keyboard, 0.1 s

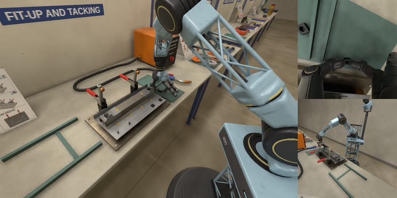R 121 614 832, 11 99 -5, 90 -12 -41, 12, tips 0 -20 159, 30 121 161, 0 15 161, -30 125 157. Base. Camera 1433, 3 64 77, 100 -5 0

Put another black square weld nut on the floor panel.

> r1 x12 thumb 0 2 -1 index 0 -2 2 middle 0 -3 -1 ring 0 -4 4
